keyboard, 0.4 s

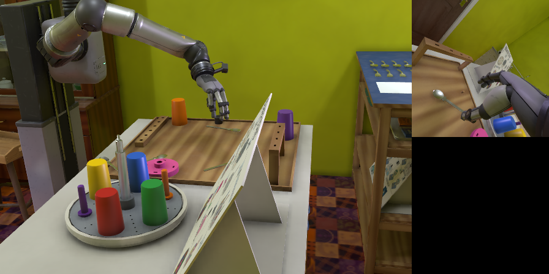R 16 396 1167, 8 97 -23, 33 -24 -91, 66, tips 12 0 104, 20 78 105, 6 78 105, -9 34 55. Base. Camera 1336, -2 37 93, 100 4 0

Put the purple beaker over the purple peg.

> d66 f6 w48 q16
